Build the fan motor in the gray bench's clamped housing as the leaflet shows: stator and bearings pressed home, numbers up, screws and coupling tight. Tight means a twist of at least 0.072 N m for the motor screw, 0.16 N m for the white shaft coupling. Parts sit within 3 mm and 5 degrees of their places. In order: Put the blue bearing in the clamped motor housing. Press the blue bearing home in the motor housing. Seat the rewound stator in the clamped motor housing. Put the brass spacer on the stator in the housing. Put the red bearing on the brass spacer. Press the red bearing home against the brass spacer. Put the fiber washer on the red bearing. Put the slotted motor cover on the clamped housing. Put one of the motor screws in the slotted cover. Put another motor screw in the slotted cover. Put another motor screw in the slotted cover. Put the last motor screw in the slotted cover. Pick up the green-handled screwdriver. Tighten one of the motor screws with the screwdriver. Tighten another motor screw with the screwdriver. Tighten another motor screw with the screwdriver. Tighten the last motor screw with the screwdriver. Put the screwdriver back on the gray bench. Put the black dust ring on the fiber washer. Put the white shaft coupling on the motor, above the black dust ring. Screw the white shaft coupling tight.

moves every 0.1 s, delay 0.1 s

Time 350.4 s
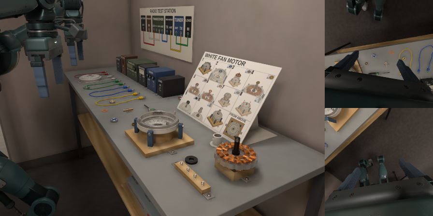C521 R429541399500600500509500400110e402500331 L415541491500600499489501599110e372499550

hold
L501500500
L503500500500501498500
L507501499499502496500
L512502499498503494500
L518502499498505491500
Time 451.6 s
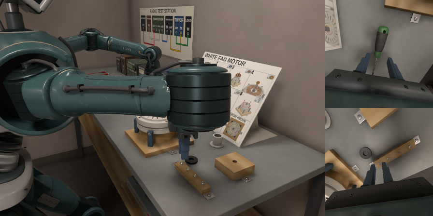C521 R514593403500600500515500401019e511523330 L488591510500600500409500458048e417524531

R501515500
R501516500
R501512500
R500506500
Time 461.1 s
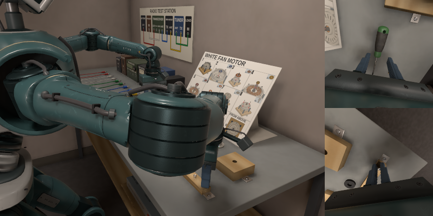C521 R527600379500600500472500404009e500527312 L488591510500600500409500458048e417524531

hold
hold
R500500500500500500497
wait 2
R500493500
R500485502
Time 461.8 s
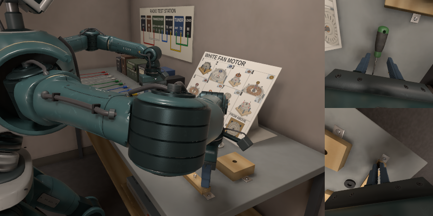C521 R527599379500600500472500404008e500527311 L488591510500600500409500458048e417524531

R496479510500503500500
R491476520500507500500
R486475532499512500500
R483477540500516500500
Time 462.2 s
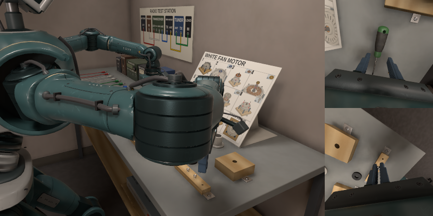C521 R523589388500600499462500407008e504523316 L488591510500600500409500458048e417524531

R483480540500518500500e517484532
R483481538500520500500
R484482537500520500500
R484483537500519500500
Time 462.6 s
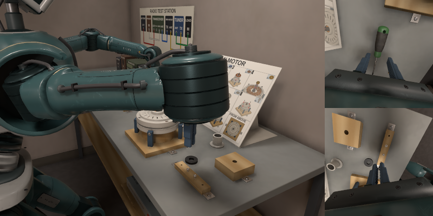C521 R516580405501600499438500422008e510517331 L487591510500600500409500458048e417524531

R484483536501519500500
R484482537501519500500
R483481540500518501500e505482540
R483483540500517501500
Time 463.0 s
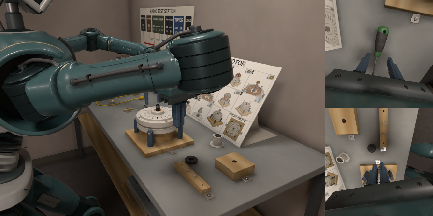C521 R509573421500600499419500441008e514511347 L488591510500600500409500458048e417524531

R489497528500513500500
R494511513501508500500
R498512503
hold
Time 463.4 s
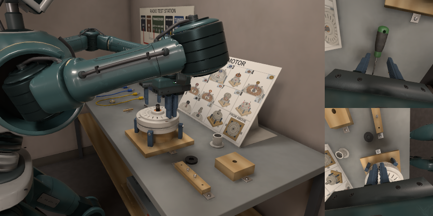C521 R506574429500600500412500453008e514510355 L488591510500600500409500458048e417524531

hold
hold
R497501508
R494502514
R495504511
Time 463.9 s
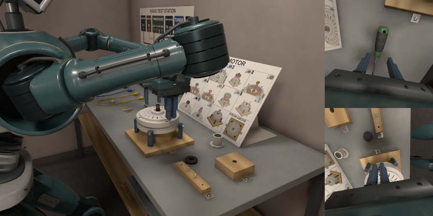C521 R505574431500600500412500452008e515510358 L488591510500600500409500458048e417524531

R499506504
hold
hold
hold
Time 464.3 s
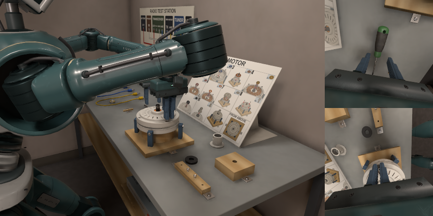C521 R504576433500600500412500453008e515511359 L488591510500600500409500458048e417524531

R499501499
R499503499
R499505499
R500505500
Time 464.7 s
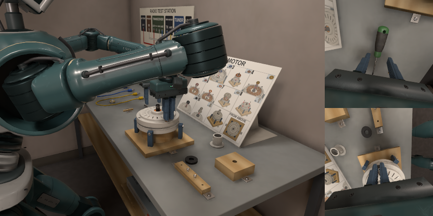C521 R504577432500600500412500453008e515511359 L488591510500600500409500458048e417524531

R500503500
hold
hold
hold
R499502500
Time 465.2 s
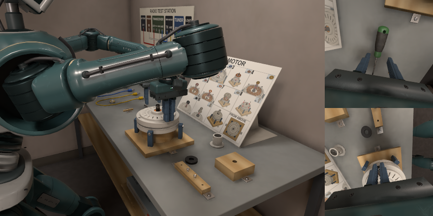C521 R504578433500600500412500453008e515512359 L488591510500600500409500458048e417524531

R499504500499500500509
hold
hold
hold
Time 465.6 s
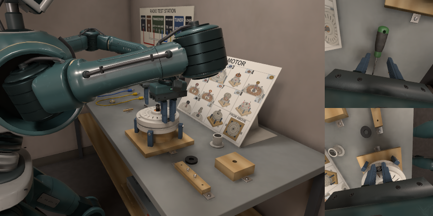C521 R504579432500600499412500453017e515512360 L487591510500600500409500458048e417524531

R500499500
R500494500
R501488498
R504483490500503500500
R507483480501507500503
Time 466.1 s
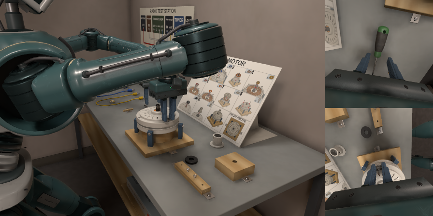C521 R504576432500600499412500453017e515510358 L488591511500600500409500458048e417524531

R512492468501512500500
R515504460500516500500e495503459
R514512460499518500500e494506461
R512515464500519500500e493509465
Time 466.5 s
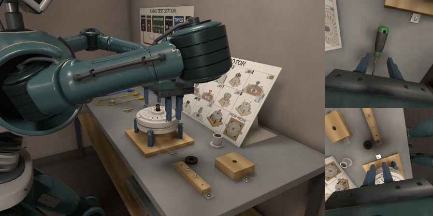C521 R509574418500600500404500471020e513511341 L488591510500600500409500458048e417524531

R511517467500519500500e492510467
R512517467500518500500
R512517467500518500500
R512518466500519500500
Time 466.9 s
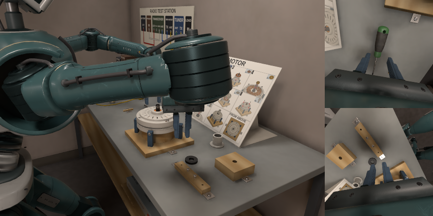C521 R514581403500600500400500498020e509516327 L488591510500600500409500458048e417524531

R513519464499518500500
R513519465499516500500
R510520473500512500500
R506518484500508500500
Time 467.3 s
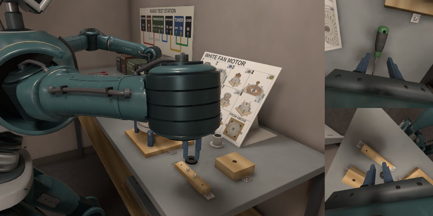C521 R520590387500600500403500525020e503522315 L488591510500600500409500458048e417524531

R503511493
hold
hold
hold
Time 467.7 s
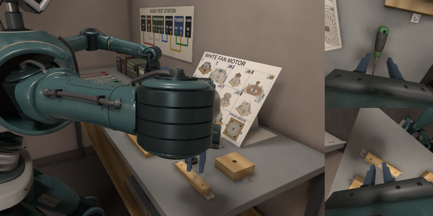C521 R521593385500600499404500528020e502523314 L487591510500600500409500458048e417524531

R499508501
R499516501501500500500
R499516501e502501503
R500511501
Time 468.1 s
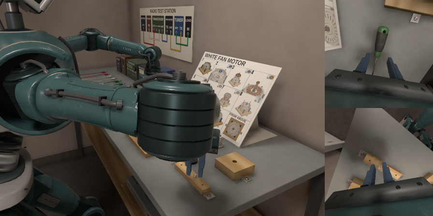C521 R520598385500600500404500528020e503524315 L488591510500600500409500458048e417524531

R500506501
hold
hold
R500500500500500500495
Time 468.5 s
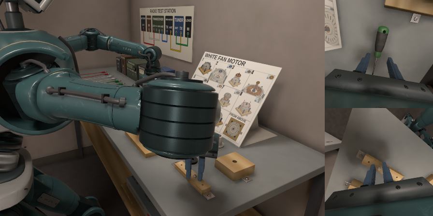C521 R520600386500600500404500528020e503524315 L488591510500600500409500458048e417524531

hold
R500500499500500500495
hold
R500500500500500500497
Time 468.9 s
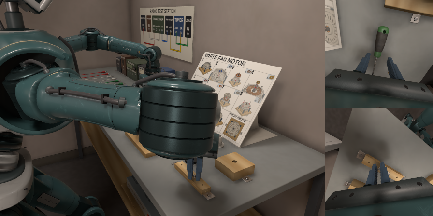C521 R520600385500600500404500528010e503524315 L488591510500600500409500458048e417524531

hold
hold
hold
R500493500500500500497
R499485501
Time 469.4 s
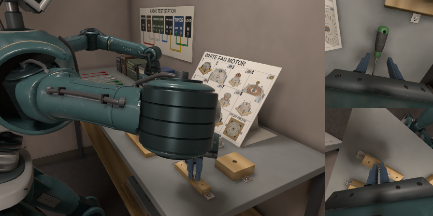C521 R520600385500600500404500528008e503524315 L488591510500600500409500458048e417524531

R494479507500503500500
R486476516500506500500
R477476526500509500500
R471477533500512500500
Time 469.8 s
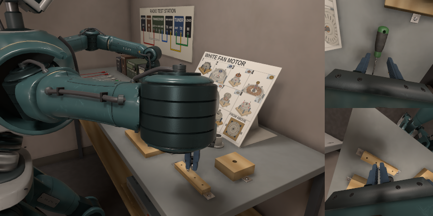C521 R516590390500600500406500534008e505521319 L488591510500600500409500458048e417524531

R468478535500515500500e515482534
R467479536500517500500e514479538
R468480536500518501500e512480540
R469480535500518501500e509480542
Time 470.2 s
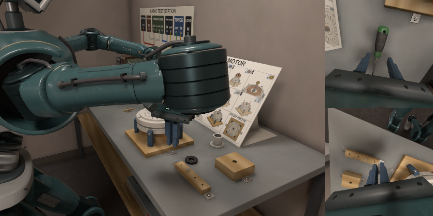C521 R503581406501600500416501554008e511512334 L487591510500600500409500458048e417524531

R469480535500519501500
R469481535500519501500
R468482537500518500500
R467485537500517500500
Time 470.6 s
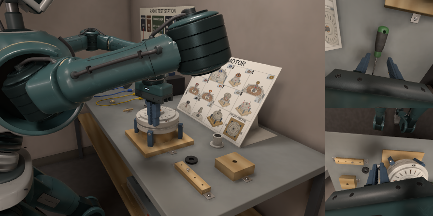C521 R489572421500600500434500575008e512504354 L488591510500600500409500458048e417524531

R467492537501515500500
R470500535501513501500e492489546
R479508525500509501500
R489513513500505500500
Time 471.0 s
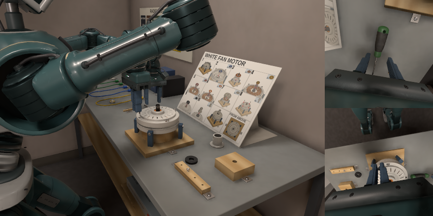C521 R476570436500600500451500587008e510499373 L488591510500600500409500458048e417524531

R496511504
hold
hold
hold
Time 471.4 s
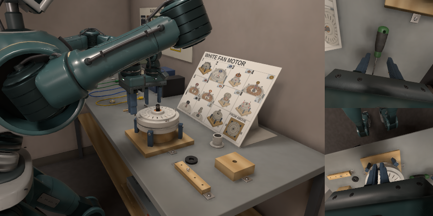C521 R474573438501600500453500588008e510500375 L488591510500600500409500458048e417524531

R507501505
R512503509
R510505508
R503506503
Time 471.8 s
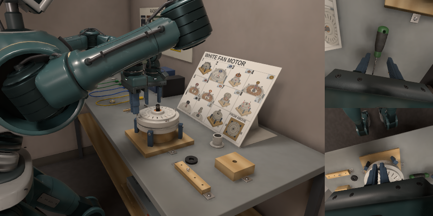C521 R477574441500600500453500588008e510502376 L488591510500600500409500458048e417524531

hold
hold
hold
R501502500
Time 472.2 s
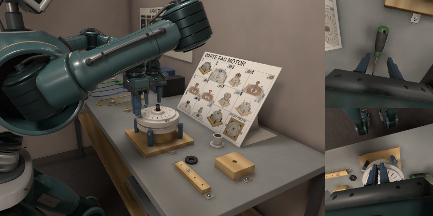C521 R477575441501600500453500588008e510502376 L488591510500600500409500458048e417524531

R501504500
R501505500
R500505500
hold
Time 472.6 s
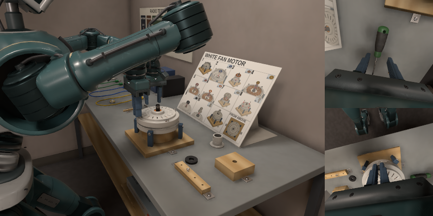C521 R478577441501600500453500588008e510503377 L488591510500600500409500458048e417524531

R500502500
hold
R500500500
hold
R500501500
R500503499500501500509
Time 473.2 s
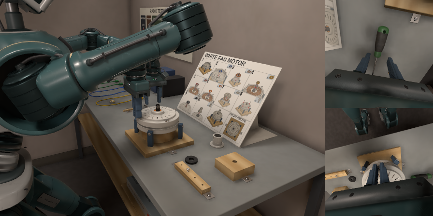C521 R478578441501600500453500588008e510503377 L488591510500600500409500458048e417524531

hold
R500501500500500500500
hold
R501499500
